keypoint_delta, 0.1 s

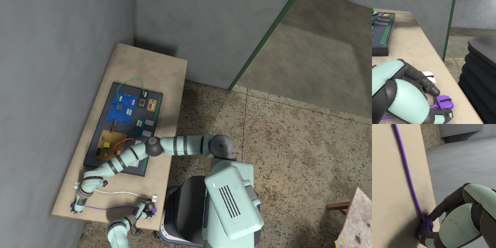R -276 1129 81, -55 84 3, -5 0 -100, 8, tips 13 26 103, 13 55 104, 5 36 59. L 79 1130 64, 78 63 -4, -5 0 -100, 13, tips 14 -21 104, 13 -58 105, 5 -36 62. Base. Camera 1960, 19 88 43, 98 -21 0

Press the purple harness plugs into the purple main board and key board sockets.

R499502501500501494501501509t500503500i501494499m500500499 L501502500499499505499499494t499493498i500507498m500500500 B500500500
